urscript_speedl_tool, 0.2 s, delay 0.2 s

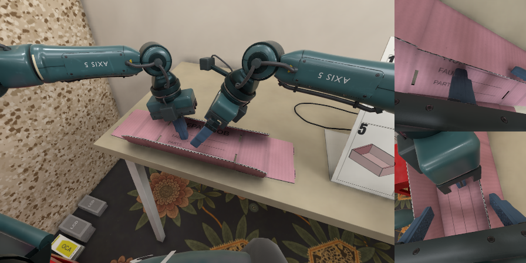R 16 310 355, -49 87 12, 32 6 94, 100. L -37 353 378, 25 96 -8, 96 -26 -11, 0. Base. Head 17 42. Camera 368, 0 67 74, 100 0 0

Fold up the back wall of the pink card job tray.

speedl(in_tool([-0.175, 0.122, -0.074, -0.18, -0.12, -0.10]), a=5) # right
rq_move(115) # right
speedl(in_tool([-0.001, 0.002, -0.005, 0.00, 0.00, 0.00]), a=5) # left
rq_move(254) # left
set_base([0.000, 0.000, 0.00])
set_head([0.00, 0.00])
